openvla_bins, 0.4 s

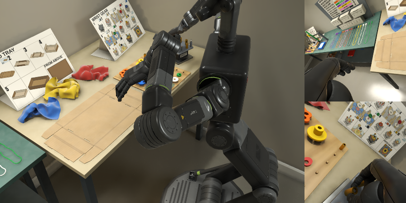R 134 -343 1911, 6 76 65, -86 -29 42, 4, tips 15 32 124, 16 57 125, 6 45 63, -10 42 56, -22 42 50. L -56 -29 1107, 3 77 63, 100 -7 4, 96, tips 15 12 123, 21 -106 124, 4 -106 125, -13 -107 122, -28 -104 102. Base. Camera 1069, -3 -77 -64

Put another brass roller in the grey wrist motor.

128 122 124 128 128 128 22 127 115 132 126 142 133 128 128 128 128 128 128 128 128 128 128 128 128 128 128 128 255 128 128 128 128 128 128 128 128 128 128 128 128 128 128 128 128 128 128
